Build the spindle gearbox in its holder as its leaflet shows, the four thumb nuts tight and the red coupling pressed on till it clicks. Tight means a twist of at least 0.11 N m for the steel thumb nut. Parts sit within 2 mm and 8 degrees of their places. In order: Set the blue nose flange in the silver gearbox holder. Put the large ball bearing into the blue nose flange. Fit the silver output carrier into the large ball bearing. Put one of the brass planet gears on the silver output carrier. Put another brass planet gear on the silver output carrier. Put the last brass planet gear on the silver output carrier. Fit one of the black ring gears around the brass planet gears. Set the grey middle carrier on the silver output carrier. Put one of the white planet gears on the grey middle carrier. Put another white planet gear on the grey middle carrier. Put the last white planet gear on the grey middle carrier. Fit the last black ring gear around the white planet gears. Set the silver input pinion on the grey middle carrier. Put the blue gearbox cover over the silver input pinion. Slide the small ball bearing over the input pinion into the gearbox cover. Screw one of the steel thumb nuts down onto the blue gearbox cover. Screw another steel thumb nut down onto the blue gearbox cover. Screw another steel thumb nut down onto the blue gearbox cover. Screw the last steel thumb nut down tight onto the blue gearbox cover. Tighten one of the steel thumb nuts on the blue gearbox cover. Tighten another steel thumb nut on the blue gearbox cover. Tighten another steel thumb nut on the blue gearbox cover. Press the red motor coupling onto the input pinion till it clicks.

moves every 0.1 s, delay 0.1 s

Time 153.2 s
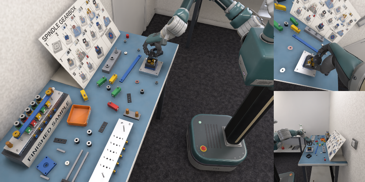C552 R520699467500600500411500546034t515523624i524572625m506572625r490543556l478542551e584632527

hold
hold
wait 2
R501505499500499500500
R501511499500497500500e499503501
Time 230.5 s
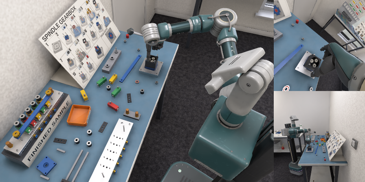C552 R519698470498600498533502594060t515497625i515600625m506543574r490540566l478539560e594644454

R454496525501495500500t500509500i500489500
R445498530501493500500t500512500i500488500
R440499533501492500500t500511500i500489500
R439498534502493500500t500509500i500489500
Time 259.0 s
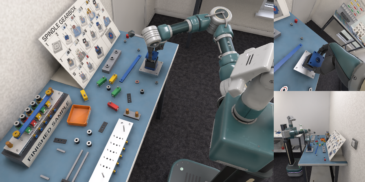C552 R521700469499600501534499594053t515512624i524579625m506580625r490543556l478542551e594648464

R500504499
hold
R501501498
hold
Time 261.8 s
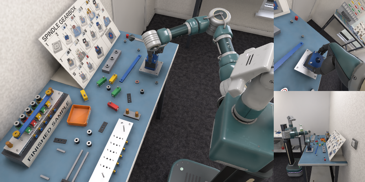C552 R521706469499600501534499594058t515509624i523582626m506582625r490543556l478542551e593650465

Rt500496500r500497504
Rr500498506l501498506
Rr500500504l500499504
R501495499r500500502l500500502
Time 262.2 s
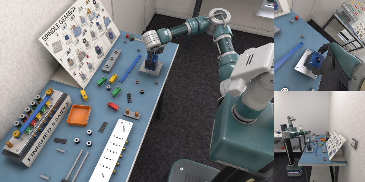C552 R521706469499600501534499594069t515505625i523588626m506589625r490540562l479540556e593650465

R501489499r500500502l500500502
R501485499r500500502l501499503e501493498
R500485498r500500502
R500488498r500500502
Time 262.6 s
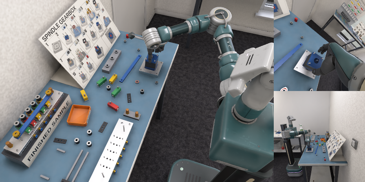C552 R521702469499600501534499594069t515504624i523588626m506589625r490540564l479539559e594649465

hold
hold
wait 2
Rt500499500i499503500m499495499
Rt500493500i497509500m498478491
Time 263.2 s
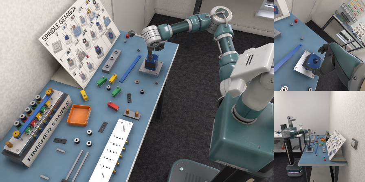C552 R521700469499600501534499594069t515504624i523588626m506589625r490540566l479539560e594648464

Rt500488499i494514499m499459469
Rt500486499i493513498m501464456
Rt500490499m501481463
hold
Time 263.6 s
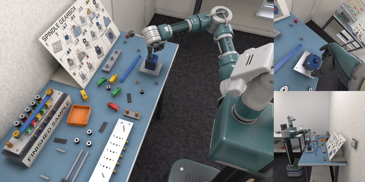C552 R521700469499600501534499594068t515493624i517603625m505548594r490540566l479539560e594648464

Rm500499494
Rm500500498
R499500499t500506501i500498501
R491502498t500512501i500492501
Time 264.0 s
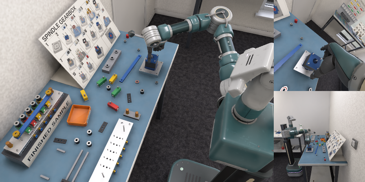C552 R521700469499600501534499594071t515488623i515605624m506543575r490540566l479539560e594648464

R480506496t500514500i500489501
R466510493t500512496i500488500
R458515488t500511489i500487491
R460519474500499500500t501512484i500486484
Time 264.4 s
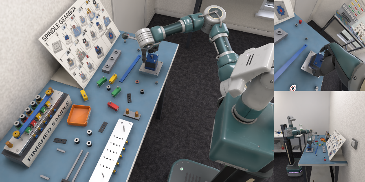C552 R512703467500600501534499594047t515506622i515591625m506544575r490540566l479539560e586646463

R469522459t501509487i501489485
R484522451t501511492i501490491
R496521454500499500500t500503497i501497497e476501491
R503521465t500504499i500497499
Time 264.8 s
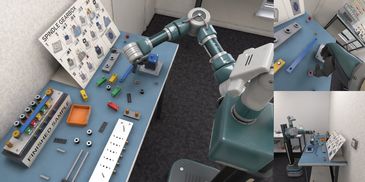C552 R500712452500600501533499594025t517519607i516574608m506544575r490540566l479539560e569646458

R503522476t499499500
R502519486499500500500t500504500i501495499m500500498r500500498l500501498
R501514494t500502500i500498500m501500500r500500501l500501500
R501507498t500503499i500497499m500500499r499500500
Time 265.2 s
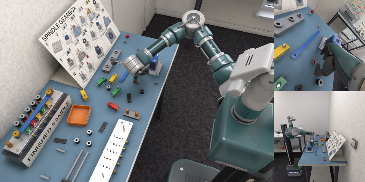C552 R501720443500600500532500595021t516522606i517571607m506544574r490540565l479539559e563647456

Rt501499500i500500501m500500501r500500501l500500501
R501500498t500501500i500498500
Rt501500501i500501501
hold
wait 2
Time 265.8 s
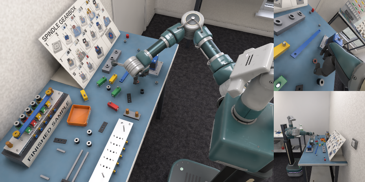C552 R501722443500600500532500595019t517523607i517571608m506544575r490540566l478539560e563648456

R500507497
R500514496
R500518496
R500516498
R501513498
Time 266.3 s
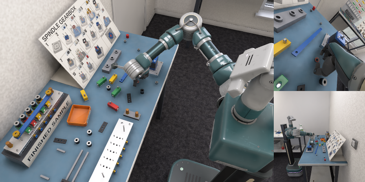C552 R501726442500600500532500595020t517523607i517571608m506544575r490540566l478539560e561650456

R501509499
hold
hold
Rt499500500
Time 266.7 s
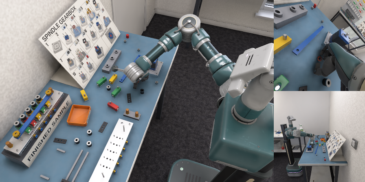C552 R501730442499600500532500595019t517523607i517571607m506544575r490540566l478539560e560652456

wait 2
Ri499501501
R500500499t500503500i500498501
Rt501509500i501492501
Rt501507500i501496501
R500500498t500502499i500498499m500500498r500500499l500500499
Rt500501499i500498499m500500497r500500497l501500497
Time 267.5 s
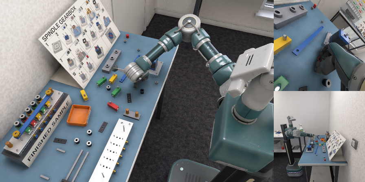C552 R501730442499600500532500595011t517529607i518566608m506544575r490540566l478539560e560652456

Rt500501499m500500497
Rm500500497r500500497l501500497
Rt500502499i500497499m500500497r500500497
Rm500500497r500500497l500500498
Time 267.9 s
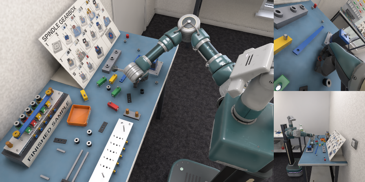C552 R501730442500600500532500595009t517530606i518565607m506544571r490540563l479539556e560652456

Rt500503499m500500497r500500497l500500498
Ri500497500m500500497l500501498
Rm500500497r500501498
Rm500501498l500501499
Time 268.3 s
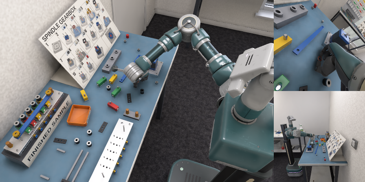C552 R501730442500600500532500595008t517531605i518564607m506544567r490540559l479540554e560652456

Rt501503499i501497499l500501499
R501496499i501496499r499501499
R501489499
R501480499
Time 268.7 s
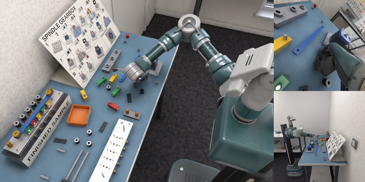C552 R501730442500600500532500595008t518531606i518563607m506545565r490541558l478541552e560652456

R502472500
R506463506
R512457514e524483506
R520456524
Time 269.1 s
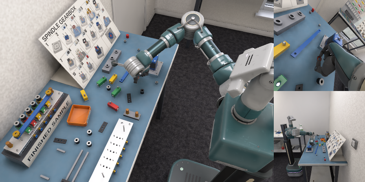C552 R502719443500600500532500595008t518531606i518563608m506545565r490542558l478541552e564648457

R528462533500501500500
R531471537
R530479536500502500500
R525486530
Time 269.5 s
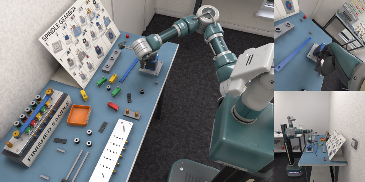C552 R512704456499600500533501594008t518531606i518563608m506545565r490542558l478541552e580645462

R521492524
R515497518
R510503511
R505504504
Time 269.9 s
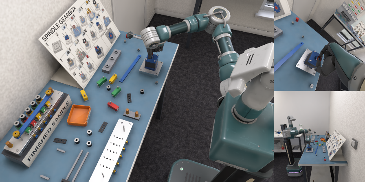C552 R520700467500600499534501594008t518531606i518563608m506545565r490542558l478541552e592648464

R502503500
hold
R501500499
hold
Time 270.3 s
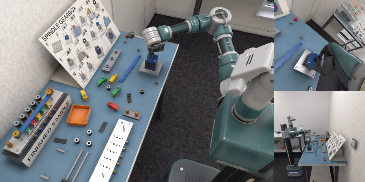C552 R522702468500600500534500594008t518531606i518563608m506545565r490542558l478541552e594649465

hold
R500499499
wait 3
R501499499499500501500
R501500499497500502500
R501501499496500503500
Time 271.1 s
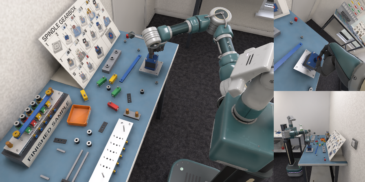C552 R522702468499600500534501594008t518531606i518563608m506545565r490542558l478541552e594649465

R501502499496500503500
R501503498497500502500
R501505498
R500506498
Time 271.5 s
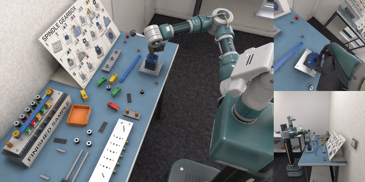C552 R522703468496600494534507594008t518531606i518563608m506545565r490542558l478541552e596651465

R500506499
R501506499e501500500
R501506499e502499500
R501505498
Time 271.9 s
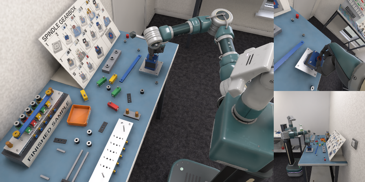C552 R522705468496600494534507594008t518531606i518563608m506545565r490542558l478541552e596651465

R500505498
hold
R501501499
hold
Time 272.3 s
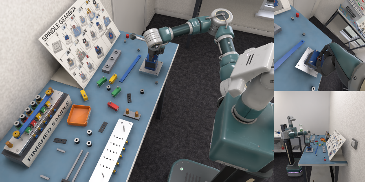C552 R522707468496600494534507594008t518531606i518563607m506545565r490542558l478541552e596651465

hold
hold
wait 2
Rt500502500i500498499
Rt499500500i500499500
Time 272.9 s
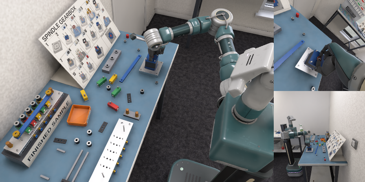C552 R522707468496600494534507594008t518531606i518563607m506545565r490542558l478541552e596651465

Rt500499500i500501500
Rt500498499i500502500
Rt500497500i499504500
Rt500497500i499504501
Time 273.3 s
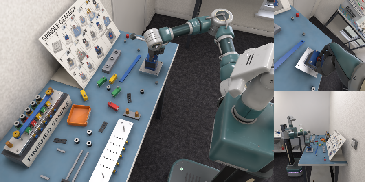C552 R522707468496600494534507594009t518530606i518563607m506545565r490542558l478541552e596651465

Rt500497500i500506501
hold
R500500499i500505501
Rt500499500
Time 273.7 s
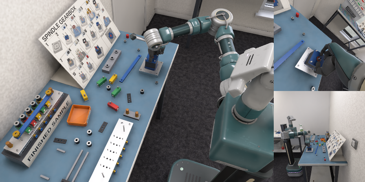C552 R522707468496600494534507594016t518526606i518568607m506545565r490542558l478541552e596651465

R500497499i499503501
R501491499
R501484499i500500501
R501479498i500498500m500499504r500498503l500500502
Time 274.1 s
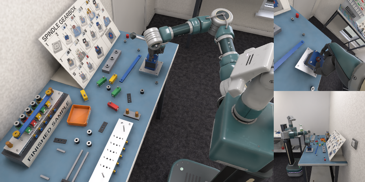C552 R522705468496600494534507594018t518525606i517571608m506545565r490542558l478541552e596651465

R500480498m500499507r501497504l500498505
R500483499m500499507r500499506
R500489499t499500500m500500505l500500503
Rr500501503l501500502
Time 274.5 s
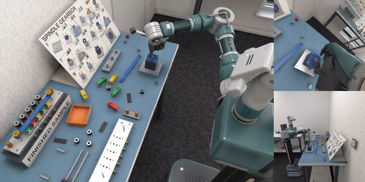C552 R522698468496600494534507594017t518525606i517569608m506543572r490539563l478539557e596649465

hold
R501499499m500500501r500500502
Rl500500501
R501498499
R500492499
R500484499
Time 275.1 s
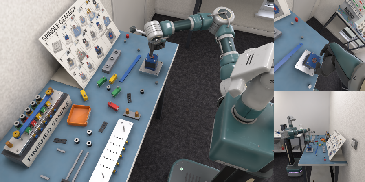C552 R522698468496600494534507594017t517525606i517569608m506543574r490540566l479540559e596649465

R500478498
R501477498
R501479499
R501484499
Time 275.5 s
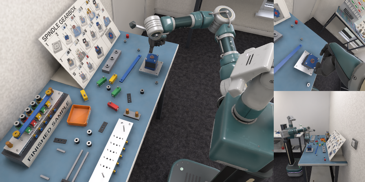C552 R522690468496600494534507594017t517525606i517569608m506543574r490540566l478540559e596647464

R500491499
R500496498
hold
hold
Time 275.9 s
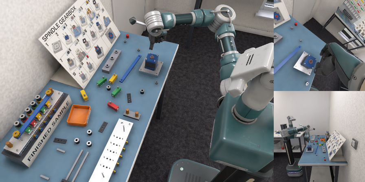C552 R522686468496600494534507594017t517525606i517569608m506543574r490540566l478540559e596646464

hold
Rt500499501i499501502
Rt501494509i499508511m499501512
Rt501482517i501522517m499514534
Rt501471516i503530513m499544547
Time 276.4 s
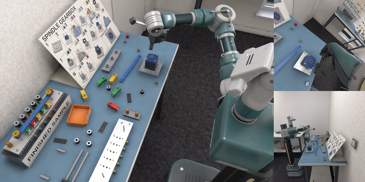C552 R522686468496600494534507594024t518521612i516576616m505543583r490540566l478540559e596646464

Rt498471507i505522505m501557535
Rt497483500i504509500m501545515
Rt498492498i504504499m501524501
Rt499497499
